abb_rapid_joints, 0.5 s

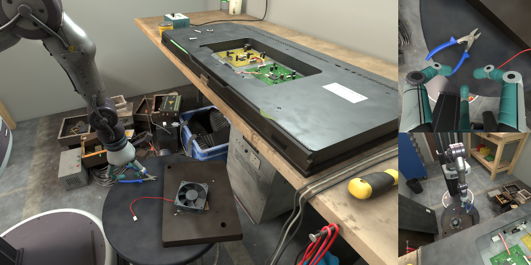R joints 2 58 118 0 105, 396 -9 571, 8 0 -100, -29 -96 -2, 36, tips 0 -29 113, 19 11 110, -20 11 110. Torso joints 440. Camera 404 -490 1086, 32 70 -63, 91 -42 -1
MoveAbsJ [1.6,57.9,117.6,-0.2,105.5], vmax, fine, tool0;
g_MoveTo 35.5;
Set_thumb [0.0,-28.6,113.2];
Set_index [19.3,11.1,110.2];
Set_middle [-19.5,11.3,110.3];
Set_torso [439.8];

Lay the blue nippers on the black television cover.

MoveAbsJ [0.9,63.6,110.4,6.4,110.1], vmax, fine, tool0;
g_MoveTo 33.3;
Set_thumb [0.0,-23.1,111.0];
Set_index [20.5,11.9,111.8];
Set_middle [-19.6,11.9,110.9];
